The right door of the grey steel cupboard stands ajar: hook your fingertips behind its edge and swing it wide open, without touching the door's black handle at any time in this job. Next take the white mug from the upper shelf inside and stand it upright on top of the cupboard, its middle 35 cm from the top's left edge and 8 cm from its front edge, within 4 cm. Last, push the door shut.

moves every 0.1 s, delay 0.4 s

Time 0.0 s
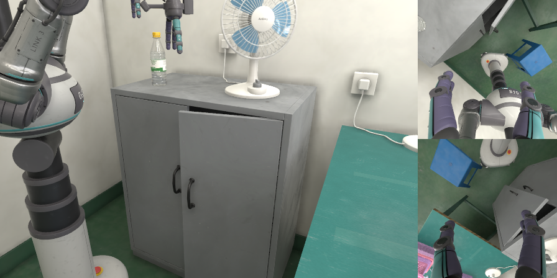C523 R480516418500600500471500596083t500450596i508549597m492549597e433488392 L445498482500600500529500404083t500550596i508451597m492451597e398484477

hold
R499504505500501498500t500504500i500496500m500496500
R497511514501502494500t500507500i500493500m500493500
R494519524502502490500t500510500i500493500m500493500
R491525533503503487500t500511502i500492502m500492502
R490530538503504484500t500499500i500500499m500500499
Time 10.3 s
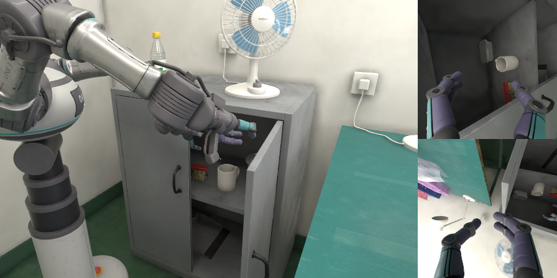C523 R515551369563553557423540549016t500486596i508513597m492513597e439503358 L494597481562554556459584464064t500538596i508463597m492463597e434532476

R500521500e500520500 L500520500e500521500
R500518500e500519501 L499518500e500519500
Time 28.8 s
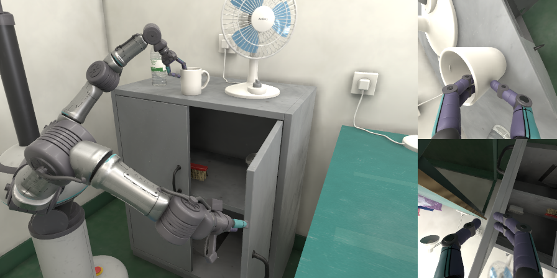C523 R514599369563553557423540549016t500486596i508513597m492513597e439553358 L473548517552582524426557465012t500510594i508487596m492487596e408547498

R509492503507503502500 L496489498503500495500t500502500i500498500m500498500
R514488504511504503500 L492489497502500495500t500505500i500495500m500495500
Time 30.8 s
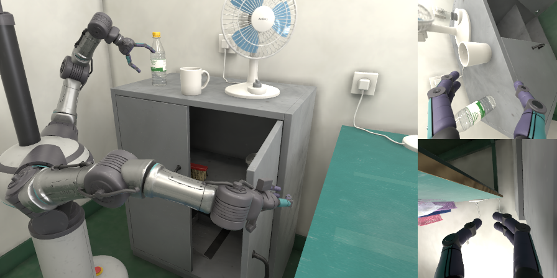C523 R538588380568531566431500572015t500487596i508512597m492513597e455570367 L444534503569565532442576473073t500542596i508458597m492458597e379543511

hold
R498500500500501500500
R491500504500502500500
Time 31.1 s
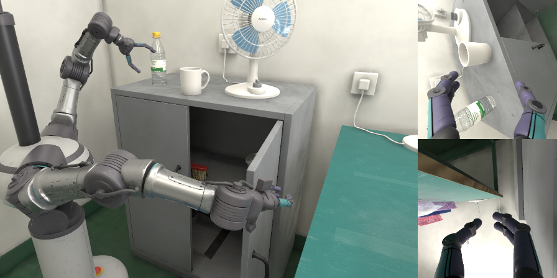C523 R538588379568531566431500572015t500487596i508512597m492513597e455570367 L444534503569565532442576473074t500543596i508457597m492458597e379543511

R483499508500503500500
R474499512500503500500
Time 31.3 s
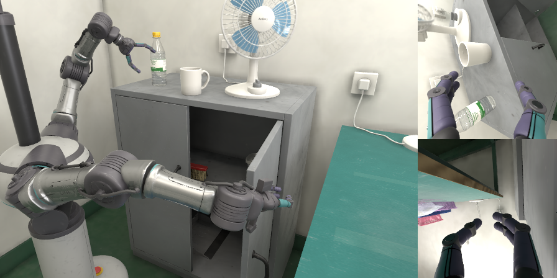C523 R538588379568531566431500572015t500487596i508512597m492513597e455570367 L444534503569565532442576473075t500543596i508457597m492458597e379543511

R469499514500504500500i500501500
R466500517500505500500
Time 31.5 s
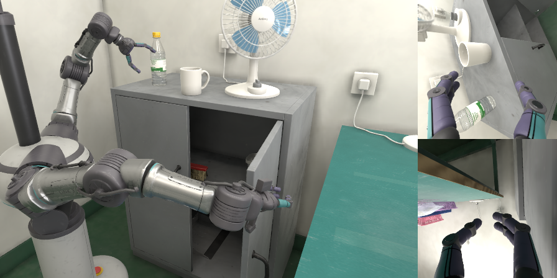C523 R537588379569531565431500573015t500487596i508512597m492513597e455570367 L444534503569565532442576473075t500543596i508457597m492458597e379543511

R464501521500505500500e469480482
R461501525500504500500e469488477
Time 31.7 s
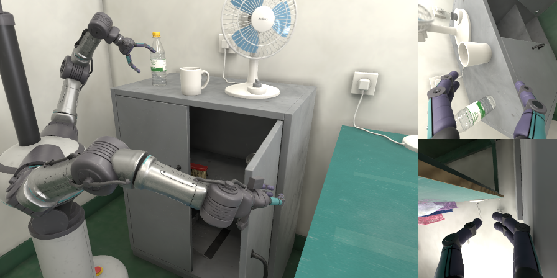C523 R533588381571531564433500574014t500487596i508512597m492513597e451563366 L444534503569565532442576473075t500543596i508457597m492458597e379543511

R458500529e471495475
R456501534499499501500e476490490
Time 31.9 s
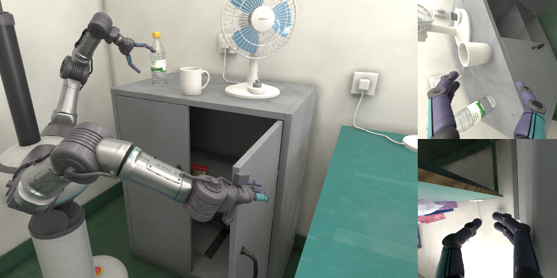C523 R526588385573530561436500576015t500487596i508512597m492513597e445556363 L444534503569565532442576473075t500543596i508457597m492458597e379543511

R456502537499497501500e481477516
R460501539499495500500e484468541
